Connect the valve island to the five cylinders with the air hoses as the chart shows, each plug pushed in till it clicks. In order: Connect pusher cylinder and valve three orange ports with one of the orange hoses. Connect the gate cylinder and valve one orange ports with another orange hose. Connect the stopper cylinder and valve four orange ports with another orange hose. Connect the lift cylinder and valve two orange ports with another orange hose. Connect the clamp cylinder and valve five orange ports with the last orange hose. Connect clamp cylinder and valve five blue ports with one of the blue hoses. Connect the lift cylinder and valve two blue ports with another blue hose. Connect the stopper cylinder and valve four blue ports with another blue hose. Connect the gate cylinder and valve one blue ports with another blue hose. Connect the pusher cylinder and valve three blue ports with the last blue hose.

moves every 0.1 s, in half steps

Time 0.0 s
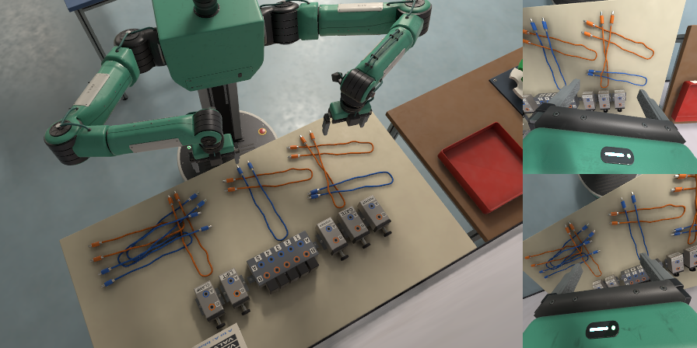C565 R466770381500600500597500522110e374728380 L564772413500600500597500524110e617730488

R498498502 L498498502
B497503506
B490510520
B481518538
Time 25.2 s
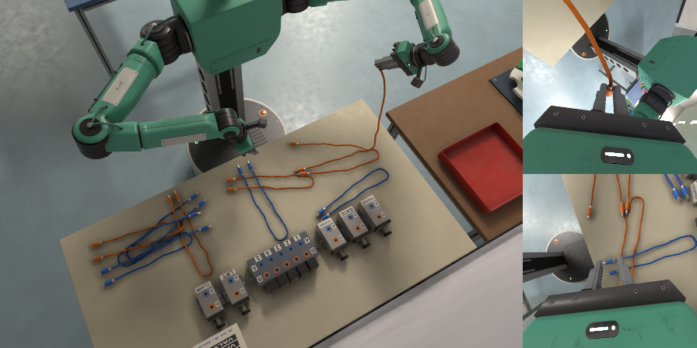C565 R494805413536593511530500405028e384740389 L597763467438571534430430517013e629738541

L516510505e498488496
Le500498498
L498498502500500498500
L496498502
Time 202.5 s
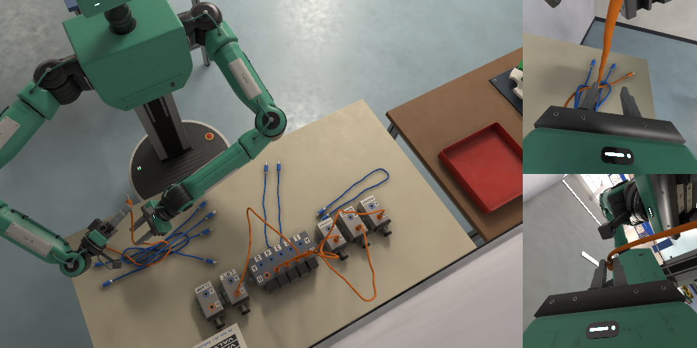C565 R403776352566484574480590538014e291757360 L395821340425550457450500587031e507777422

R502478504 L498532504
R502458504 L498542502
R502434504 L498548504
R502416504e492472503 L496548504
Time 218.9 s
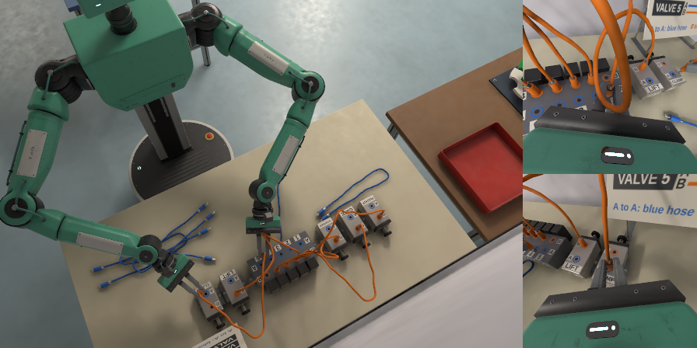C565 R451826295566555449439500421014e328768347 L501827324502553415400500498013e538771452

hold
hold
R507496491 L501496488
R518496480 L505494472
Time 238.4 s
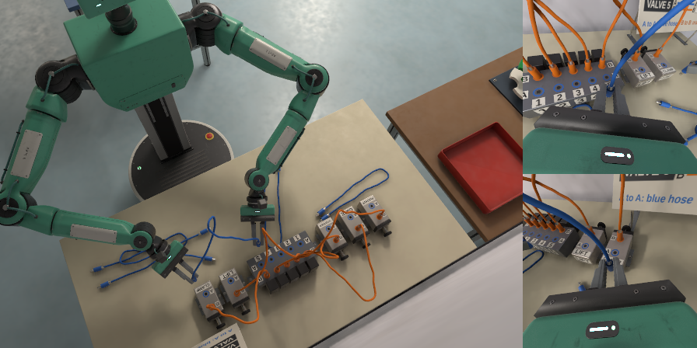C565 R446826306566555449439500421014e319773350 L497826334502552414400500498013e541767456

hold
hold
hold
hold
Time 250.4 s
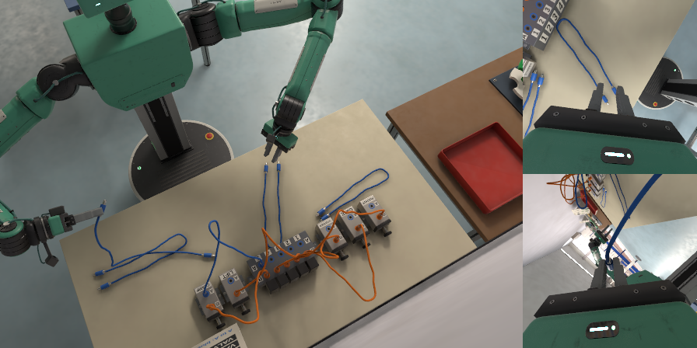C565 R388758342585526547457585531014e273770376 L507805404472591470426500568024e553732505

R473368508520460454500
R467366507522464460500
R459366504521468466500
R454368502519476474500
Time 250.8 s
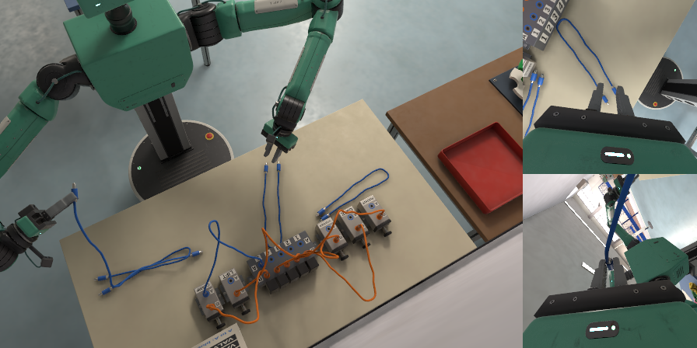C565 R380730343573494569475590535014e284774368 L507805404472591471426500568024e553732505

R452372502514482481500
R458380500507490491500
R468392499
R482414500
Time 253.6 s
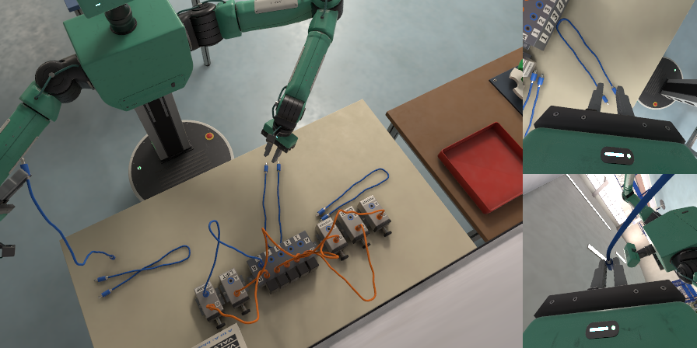C565 R370697342566484574479590539014e292766360 L507805404472591470426500568024e553732505

hold
hold
hold
hold
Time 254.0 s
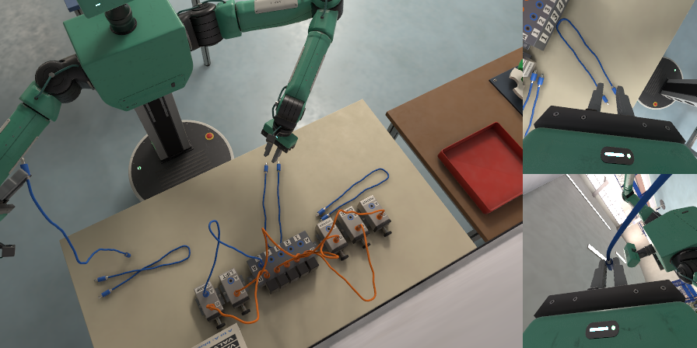C565 R370697342566484574479590539014e292766360 L507805404472591470426500568024e553732505

hold
hold
hold
hold
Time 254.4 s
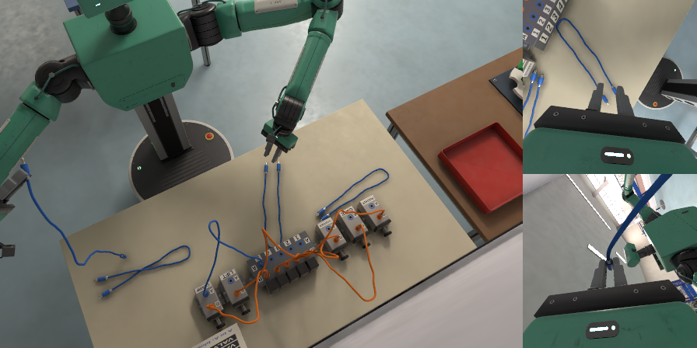C565 R370697342566484574479590539014e292766360 L507805404472591470426500568024e553732505

hold
hold
hold
hold
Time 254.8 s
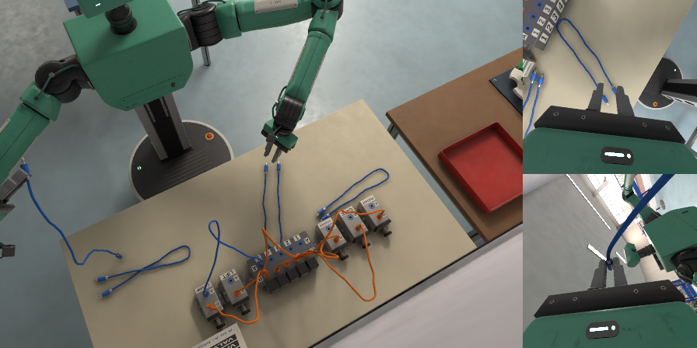C565 R370697342566484574479590539014e292766360 L507805404472591470426500568024e553732505

hold
hold
hold
hold
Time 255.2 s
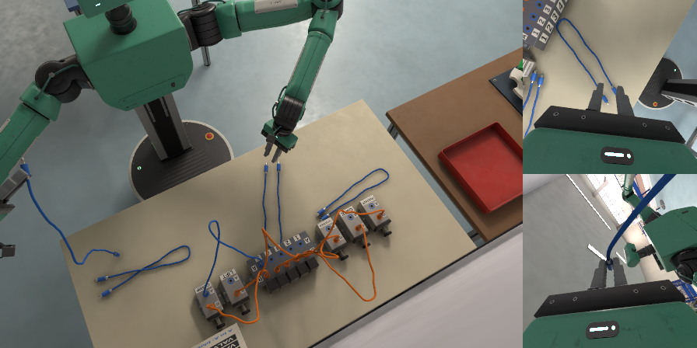C565 R370697342566484574479590539014e292766360 L507805404472591470426500568024e553732505

hold
R500486504 L500498502500500500504
R500472504
R500452502
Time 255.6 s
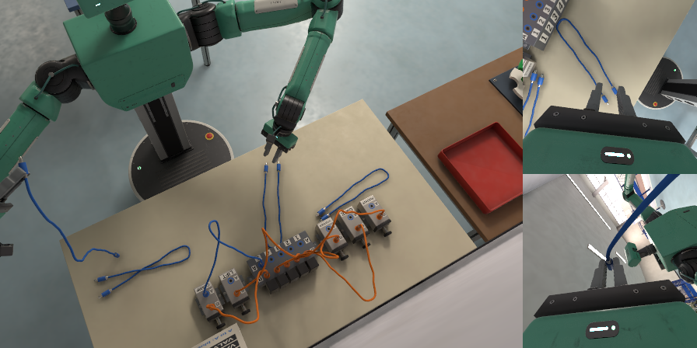C565 R370695342566484574479590538014e293764360 L507805404472592471426500568028e553732505

R500434502500500498500
R500418504
R500408504
R500402504
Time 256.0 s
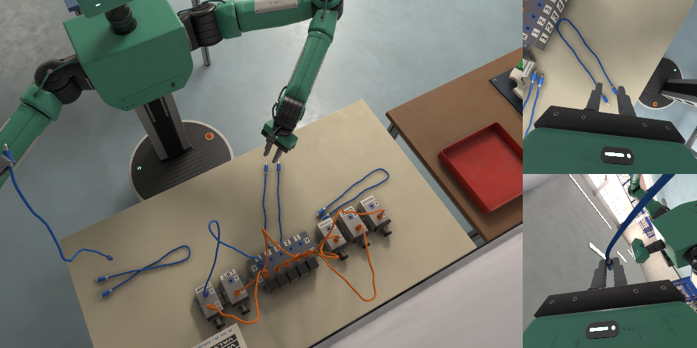C565 R370679342565483574479590538014e299756355 L507805404472592471426500568028e553732505

R500404504
R500410504
R502418504 L498498504
R509434511 L485498509500504498500
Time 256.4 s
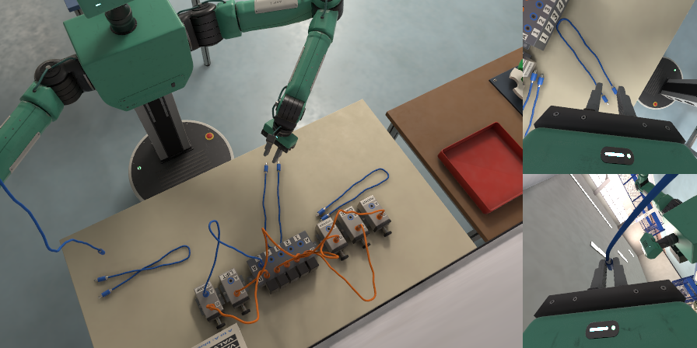C565 R371660342565484574479590538014e308743351 L507805404472592471426500568028e553732505

R520452520 L473498514500510498500
R533472529 L462498519500518498500
R547488538 L458498520502522498500
R562498550e508504497 L462498519502518498500
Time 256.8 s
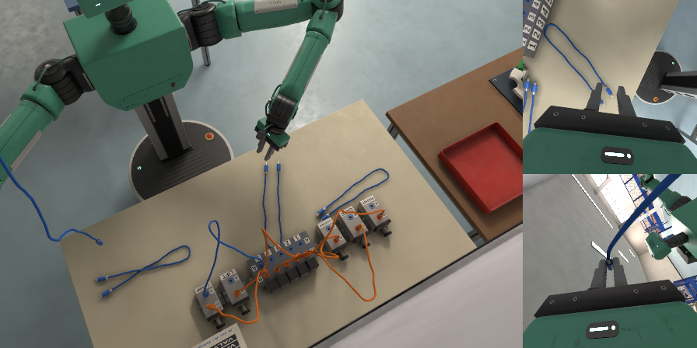C565 R378653348565483574479590538014e312740350 L500805407471592474434500576028e553731504

R571500557e513504495 L470498515502512498500
R582498568 L483496510
R593498575 L493498505500502500500
R607500582
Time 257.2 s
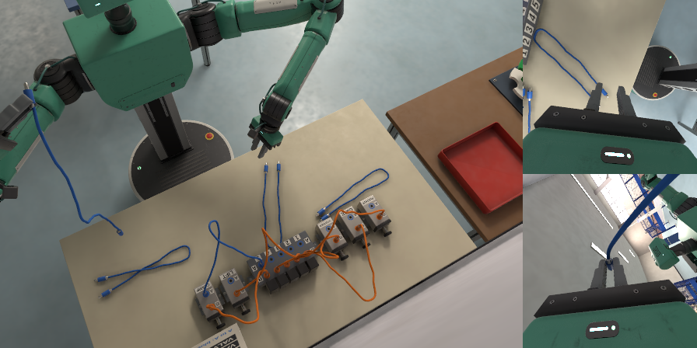C565 R395653361565483574479590538014e316740349 L496805409470593477439500579028e552730502

R614500587
R618500591
R618498593
R616500593
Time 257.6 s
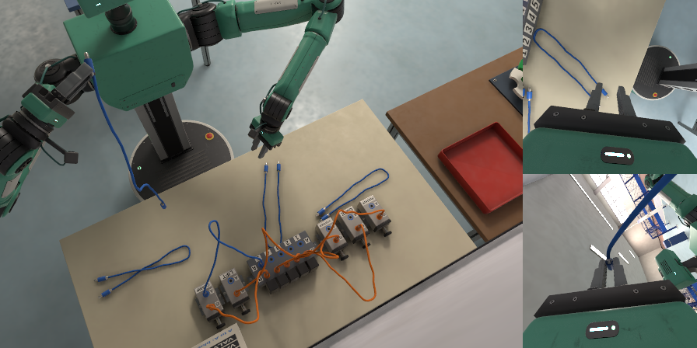C565 R420653380565483574479590538014e329737346 L496805409470593477439500579028e552730502

R610504589
R601518582
R592534573
R581552562
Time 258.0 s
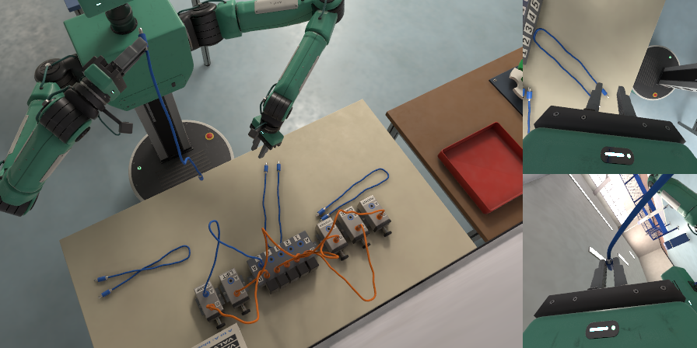C565 R443657397565483574479590539014e343734346 L496805409470593477439500579028e552730502

R567566552
R549580539
R528592525
R496604500
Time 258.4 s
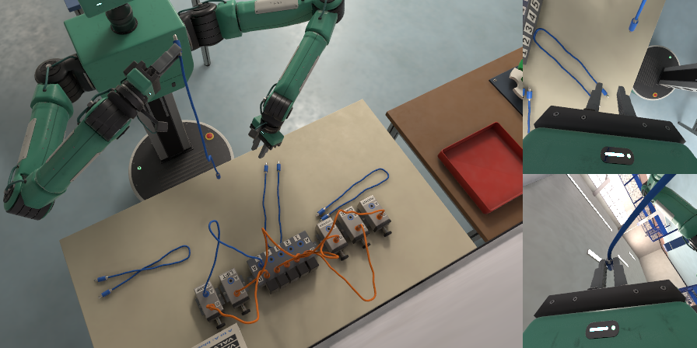C565 R455674406566483574479590539014e349742345 L496805409470593477439500579028e552730502

R466612475498498500500
R438620452490494501500
R421624440482488504500
R408630433469480505500
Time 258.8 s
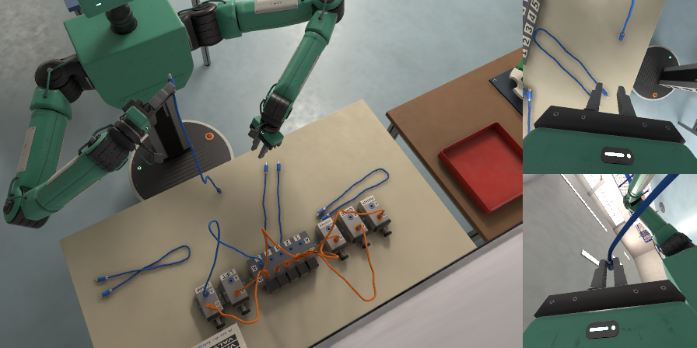C565 R444700397563488577477592533014e335762345 L496805409470593477439500579028e552730502

R400634428461472508500
R395634424453468510500
R391632420447464511500
R389628417443462511500
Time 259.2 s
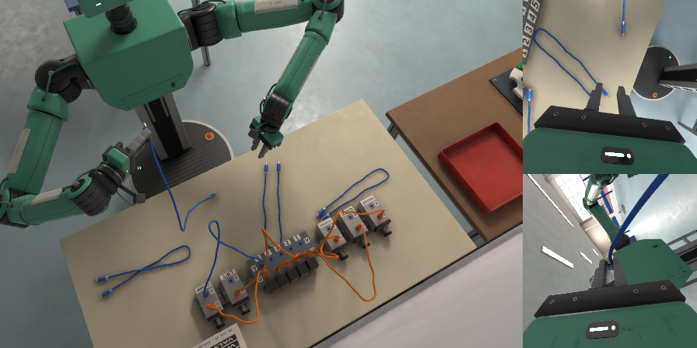C565 R423728380546518587469595497014e321769349 L496805409470593477439500579028e552730502

R391622418443460511500
R399610422443462513500
R407598425445464513500e474468502
R420582434451468509500e468446501
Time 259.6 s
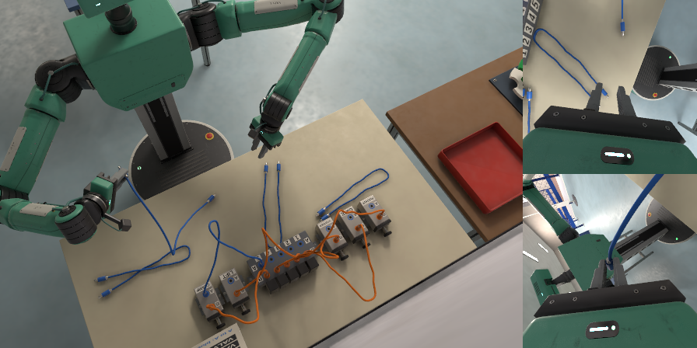C565 R402753364520554581469582453014e314767350 L496805409470593477439500579028e552730502

R431566443459472508500e461438504
R450546459469480507500e474448504
R466528475480488504500e484460503
R483512488490494501500
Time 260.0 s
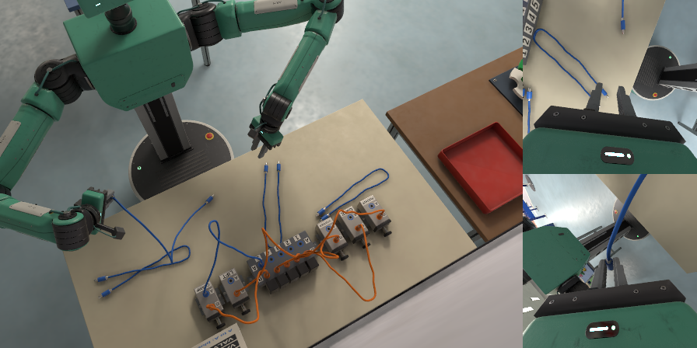C565 R392764354506572569475568431014e307756351 L496805409470593477439500579028e552730502

hold
hold
hold
R500498502
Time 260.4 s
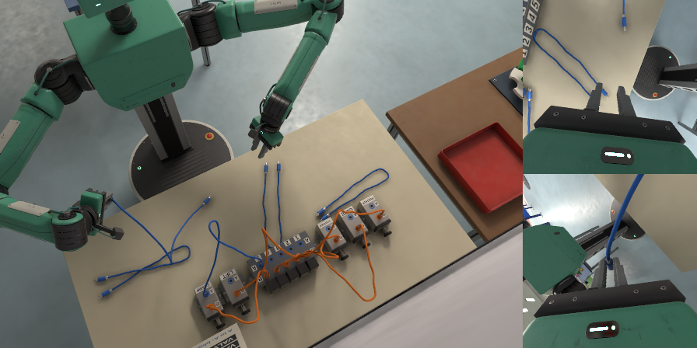C565 R391764354505573568475567430014e307755352 L496805409470593477439500579028e552730502

hold
hold
hold
hold
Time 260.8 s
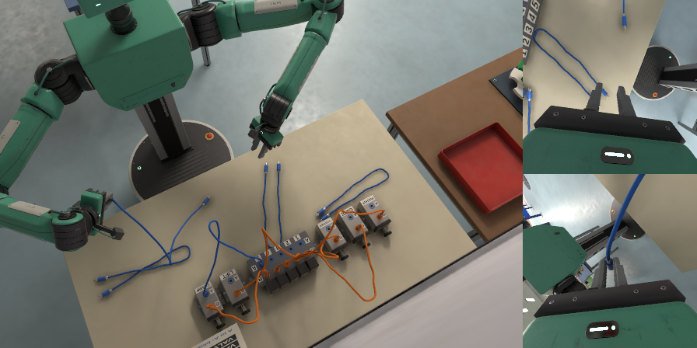C565 R391764354505573568475567430014e307755351 L496805409470593477439500579028e552730502

hold
hold
hold
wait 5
L477502488502500496496
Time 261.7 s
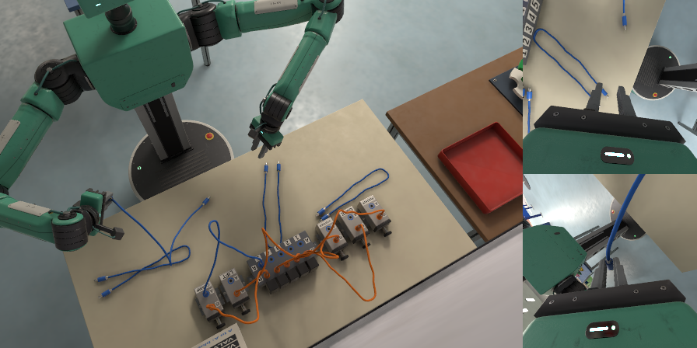C565 R391764354505573568475567430014e307755351 L496805409470593477439500579028e552730502

L454508472505498492500
L428516455511496485500
L411520445518492476500
L401526441527490466500e434480299
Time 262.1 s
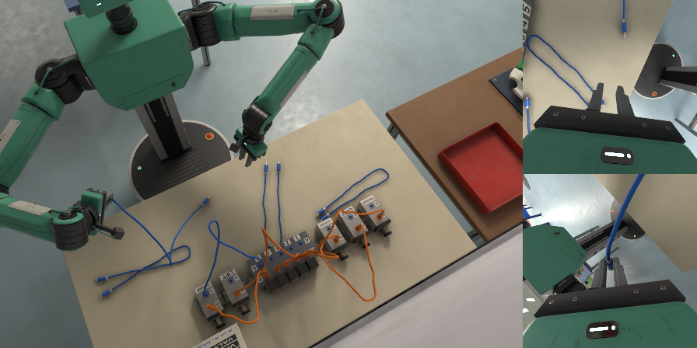C565 R391764354505573568475567430014e307755351 L483808400481597484436500577024e547723477

L403530441532486463500e418528298
L407534445536486461500e394542303
L410538449538486459500e366526317
L414544454540484458500
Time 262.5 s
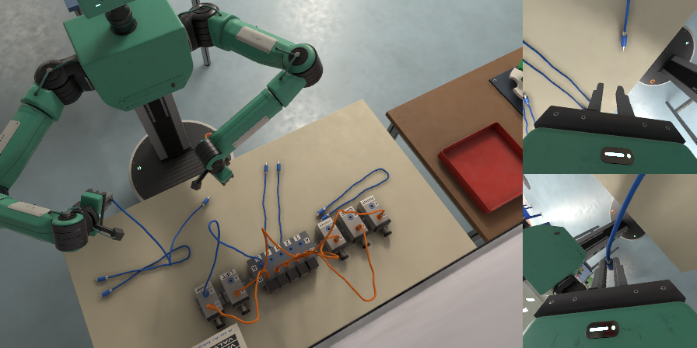C565 R391764354505573568475567430014e307755351 L463816387509599511429499570024e525728436

L418554456542484458500
L431560463535488465500
L448564475528492475500
L471560487515494485500
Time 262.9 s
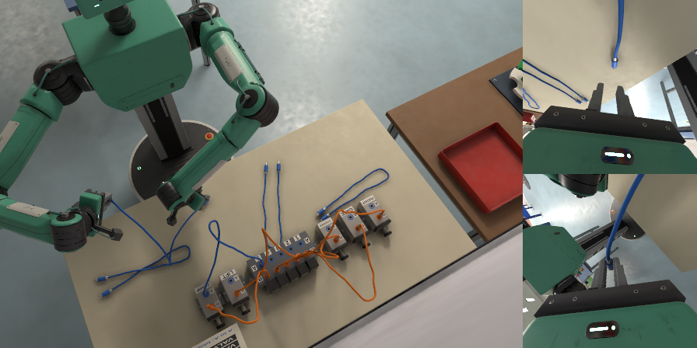C565 R390764353505573568475567430014e307755351 L448829379531587539422500563024e495739412

L486552495
L498532500500500500500
hold
L500500502
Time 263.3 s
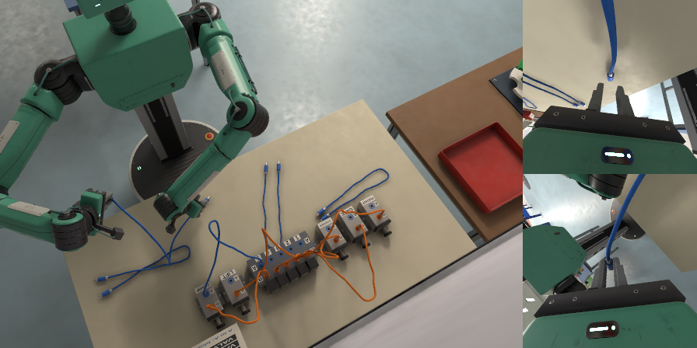C565 R391764354505573568475567430014e307755351 L446836378533585542421500562024e490745409

hold
hold
hold
hold
L504498504
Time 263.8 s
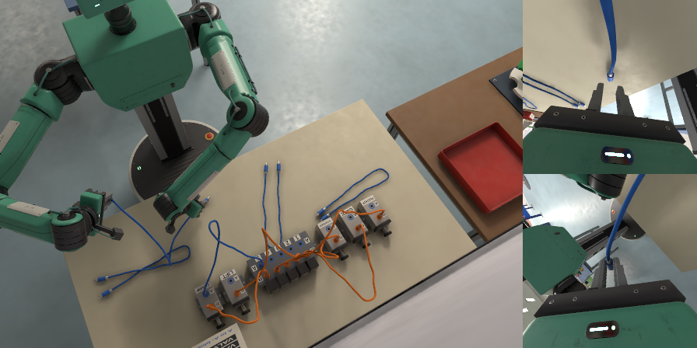C565 R391764354505573568475567430014e307755352 L446836378533585542421500562024e490745409

hold
hold
hold
L503502506491498505500
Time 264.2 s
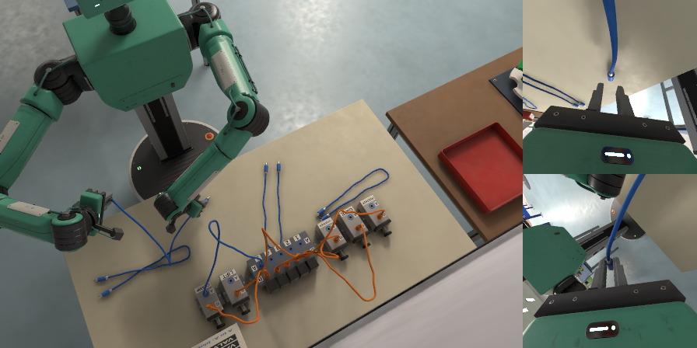C565 R391764354505573568475567430014e307755351 L446836378532585542421500562024e490745409

L505508509481494512500
L505516507470490521500
L504520504461488527500
L502526504466488523500
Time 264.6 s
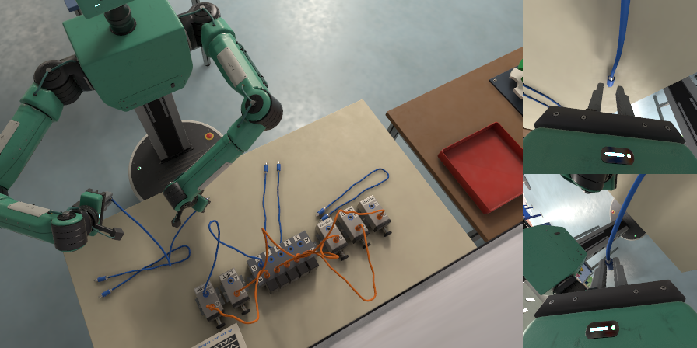C565 R391764354505573568475567430014e307755351 L447840379518595525418501557024e502744415

L500528504476492518500
L500526502489496509500
L500520502
L500512504
